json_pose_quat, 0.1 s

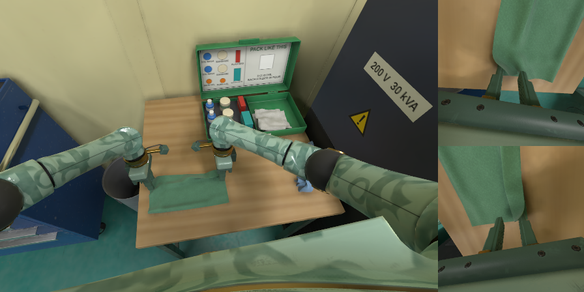R 414 -85 29, -21 6 -98, 98 -5 -21, 26. L 430 166 29, -21 -4 -98, -98 4 20, 26. Base. Head -11 56. Camera 105 -14 687, 55 -11 -83, -20 -98 0
{"right": {"position": [0.414, -0.085, 0.029], "rotation": [0.093, -0.722, -0.683, 0.056], "gripper": 0.026}, "left": {"position": [0.430, 0.166, 0.029], "rotation": [0.090, 0.689, -0.717, -0.056], "gripper": 0.026}, "base": [0.000, 0.000, 0.000], "head": [-0.199, 0.980]}

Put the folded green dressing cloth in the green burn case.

{"right": {"position": [0.415, -0.085, 0.029], "rotation": [0.092, -0.723, -0.683, 0.055]}, "left": {"position": [0.432, 0.166, 0.029], "rotation": [0.088, 0.689, -0.717, -0.055]}, "head": [-0.198, 0.980]}
